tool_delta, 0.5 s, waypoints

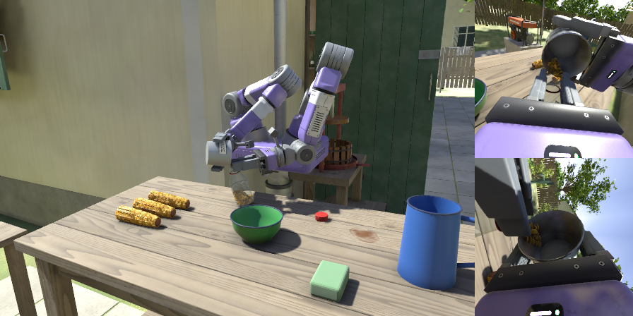R -72 273 1030, -15 -4 -99, 12 -99 2, 81. L -19 313 1044, -98 11 -19, -19 0 98, 29. Camera 1252, -1 27 96, 100 4 0

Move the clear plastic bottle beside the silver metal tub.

R501498503511500496491 L501500500500499500495
